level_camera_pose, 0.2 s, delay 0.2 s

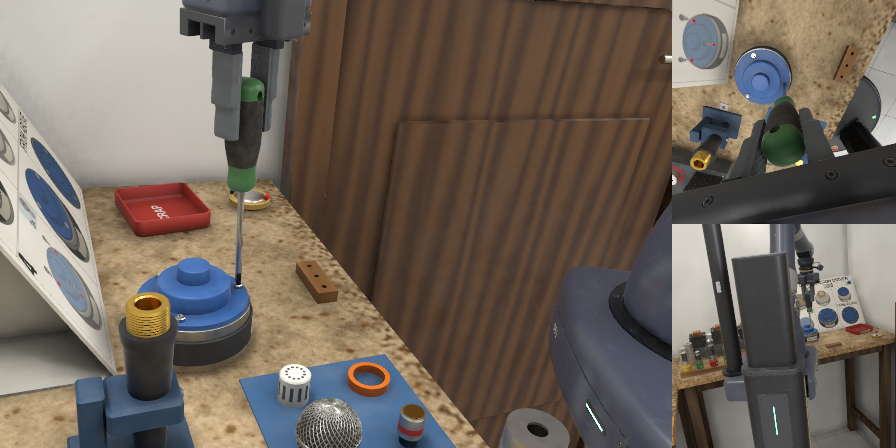R -62 171 560, 0 100 0, 55 0 83, 33. Camera 392, 5 42 90, 99 -11 0
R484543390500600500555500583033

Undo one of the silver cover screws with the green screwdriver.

R485543390501600500466500594023
